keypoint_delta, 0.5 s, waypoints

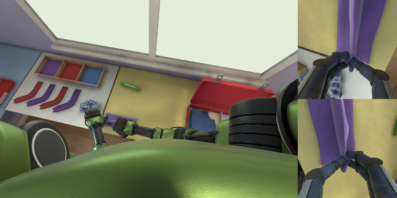R -145 932 157, 10 88 47, 18 -48 86, 0, tips 0 -10 143, 12 5 146, -12 6 147. L -329 932 197, 1 92 38, -20 38 -91, 0, tips 0 11 144, 12 -5 147, -12 -3 147. Base. Head -6 69. Camera 1001, 0 93 36, 100 0 0

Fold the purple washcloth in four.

R498516489500499502500499501t500520490i500483491m500481490 L497515490500500499500500499t500478489i500518490m500521489 B500500500 E501500
